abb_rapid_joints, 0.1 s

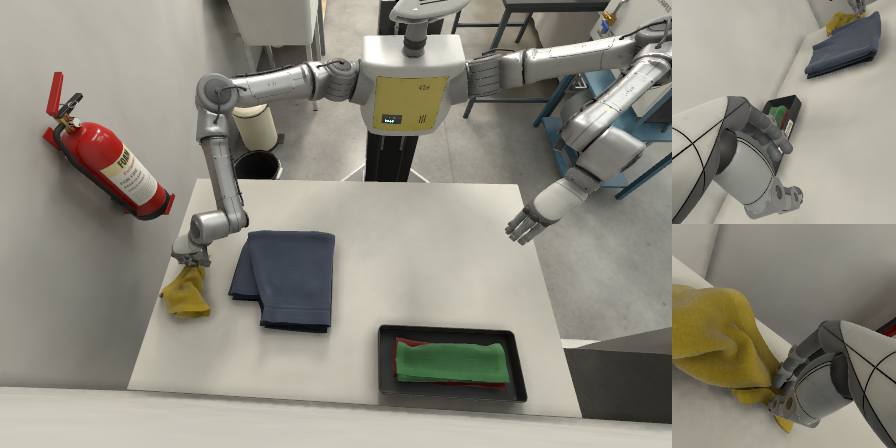R joints 95 79 -122 88 72 -72 122, 632 -655 20, 0 -3 -100, 2 -100 3, 7, tips 16 38 134, 25 64 135, 7 60 135, -11 61 132. L joints 124 85 -111 119 119 -38 -3, 595 241 223, 7 -8 -99, -63 77 -10, 40, tips 14 -23 134, 25 -79 135, 7 -79 135, -11 -79 131. Torso joints 554. Base. Camera 984 -165 919, -48 -6 -87, -5 100 -4
T_ROB_R: MoveAbsJ [94.6,79.3,-121.9,88.3,72.3,-71.8,121.9], vmax, fine, tool0;
T_ROB_R: g_MoveTo 7.3;
T_ROB_R: Set_thumb [16.5,38.3,134.5];
T_ROB_R: Set_index [24.5,63.5,135.0];
T_ROB_R: Set_middle [7.0,60.1,135.5];
T_ROB_R: Set_ring [-11.1,60.8,131.9];
T_ROB_L: MoveAbsJ [123.7,85.5,-110.6,119.1,119.0,-37.9,-3.2], vmax, fine, tool0;
T_ROB_L: g_MoveTo 39.8;
T_ROB_L: Set_thumb [14.0,-22.6,134.0];
T_ROB_L: Set_index [24.6,-78.6,135.3];
T_ROB_L: Set_middle [6.6,-78.7,134.9];
T_ROB_L: Set_ring [-11.2,-79.1,131.3];
Set_torso [554.1];
Set_base [0.0,0.0,0.0];

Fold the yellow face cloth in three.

T_ROB_R: MoveAbsJ [94.2,79.2,-121.9,87.8,72.7,-71.3,121.4], vmax, fine, tool0;
T_ROB_R: g_MoveTo 0.0;
T_ROB_R: Set_thumb [17.5,43.3,134.5];
T_ROB_R: Set_index [24.5,59.5,135.0];
T_ROB_R: Set_middle [7.0,55.1,135.5];
T_ROB_R: Set_ring [-11.1,54.8,130.9];
T_ROB_L: MoveAbsJ [123.7,85.4,-110.6,119.0,119.0,-37.9,-3.2], vmax, fine, tool0;
T_ROB_L: Set_thumb [14.3,-22.3,134.0];
T_ROB_L: Set_middle [6.5,-78.7,134.9];
Set_base [0.1,0.1,0.0];
